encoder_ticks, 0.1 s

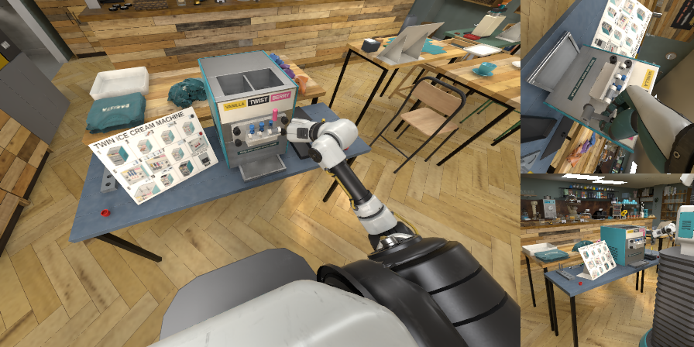R joints 6 39 124 35 -59 -66, 525 -347 1009, 75 -42 -51, 42 90 -14, 1, tips 15 36 124, 16 57 125, 7 45 63, -10 43 56, -22 42 51. Torso joints 358. Base. Head -20 52. Camera 75 -31 1450, 56 -21 -80, -34 -94 1
2111,2497,3463,2451,1372,1295,1,15,36,124,16,57,125,7,45,63,-10,43,56,-22,42,51,358,0,0,2048,1820,2636

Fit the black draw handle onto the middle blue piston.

2108,2533,3507,2655,1406,1200,0,16,49,119,18,44,120,7,45,63,-11,44,55,-21,41,51,358,0,0,2048,1820,2636
